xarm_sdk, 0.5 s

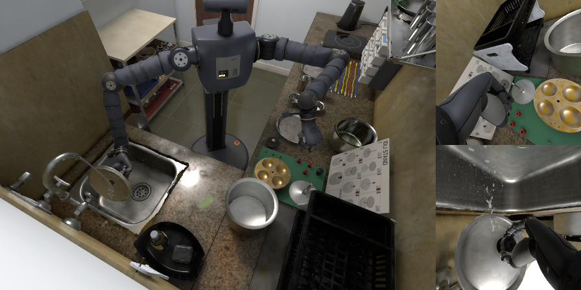R 433 -645 97, 83 -39 40, 56 48 -68, 30, tips 15 27 124, 24 70 125, 6 74 125, -10 43 56, -22 42 51. L 585 209 244, 0 0 -100, -100 -9 0, 0, tips 21 -44 80, 17 -47 124, 6 -44 75, -10 -40 66, -22 -39 60. Base. Camera 1012 -303 1028, -56 16 -81, 26 96 1
right.set_servo_cartesian([432.8, -645.3, 97.1, -59.1, 38.0, -95.2])
right.set_gripper_position(270)
right.move_thumb(14.9, 26.8, 124.0)
right.move_index(24.2, 70.4, 125.4)
right.move_middle(6.2, 74.1, 125.4)
right.move_ring(-10.1, 43.0, 55.9)
right.move_little(-21.7, 41.5, 51.2)
left.set_servo_cartesian([585.3, 208.5, 244.2, -179.7, -0.3, -85.1])
left.set_gripper_position(0)
left.move_thumb(21.4, -44.0, 80.4)
left.move_index(17.3, -47.1, 124.3)
left.move_middle(6.0, -43.5, 74.5)
left.move_ring(-10.1, -40.0, 66.3)
left.move_little(-22.5, -38.9, 59.8)
base.move(0.0, 0.0, 0.0)

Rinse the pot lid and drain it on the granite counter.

right.set_servo_cartesian([429.4, -650.8, 98.0, -64.7, 19.0, -107.2])
right.set_gripper_position(140)
right.move_thumb(17.1, 54.7, 114.1)
right.move_index(21.9, 54.5, 121.2)
right.move_middle(5.9, 60.5, 121.2)
right.move_ring(-10.2, 43.3, 55.7)
right.move_little(-21.2, 41.3, 51.4)
left.set_servo_cartesian([585.1, 208.7, 244.3, -179.7, -0.3, -85.1])
left.move_thumb(21.3, -44.0, 80.4)
left.move_index(17.0, -47.9, 124.8)
left.move_middle(5.8, -44.0, 74.0)
left.move_ring(-10.1, -40.0, 66.2)
left.move_little(-22.1, -38.9, 60.2)
base.move(-0.1, 0.0, 0.0)
